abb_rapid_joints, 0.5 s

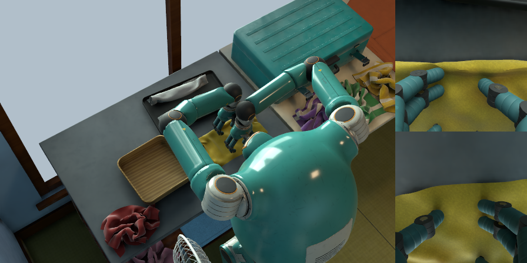R joints 74 40 -81 119 67 -82 4, 322 -59 799, 0 2 -100, -1 100 2, 40, tips 0 -29 146, 12 28 147, -12 28 147. L joints 90 18 -88 82 -99 74 -6, 413 -63 800, 1 2 -100, 0 -100 -2, 40, tips 0 29 145, 12 -28 147, -12 -28 147. Torso joints 475. Base. Camera -393 620 2466, 43 -29 -85, -53 -85 2
T_ROB_R: MoveAbsJ [73.5,40.5,-80.5,118.8,66.6,-82.1,4.3], vmax, fine, tool0;
T_ROB_R: g_MoveTo 40.2;
T_ROB_R: Set_thumb [0.0,-29.4,145.8];
T_ROB_R: Set_index [11.5,27.7,146.5];
T_ROB_R: Set_middle [-11.5,28.1,146.8];
T_ROB_L: MoveAbsJ [90.1,18.0,-88.3,82.3,-98.6,74.4,-5.6], vmax, fine, tool0;
T_ROB_L: g_MoveTo 40.2;
T_ROB_L: Set_thumb [0.0,29.1,145.5];
T_ROB_L: Set_index [11.5,-28.1,146.5];
T_ROB_L: Set_middle [-11.5,-28.2,147.1];
Set_torso [475.2];
Set_base [0.0,0.0,0.0];

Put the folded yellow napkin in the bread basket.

T_ROB_R: MoveAbsJ [73.1,40.3,-80.9,118.3,66.0,-81.7,4.0], vmax, fine, tool0;
T_ROB_R: g_MoveTo 40.3;
T_ROB_R: Set_thumb [0.0,-29.5,145.7];
T_ROB_R: Set_index [11.5,27.8,146.5];
T_ROB_R: Set_middle [-11.5,28.2,146.8];
T_ROB_L: MoveAbsJ [89.5,17.6,-88.6,81.5,-99.0,73.9,-5.9], vmax, fine, tool0;
T_ROB_L: g_MoveTo 40.4;
T_ROB_L: Set_thumb [0.0,28.8,145.4];
T_ROB_L: Set_index [11.5,-28.0,146.8];
T_ROB_L: Set_middle [-11.5,-27.9,147.0];
Set_base [-0.1,0.0,0.0];
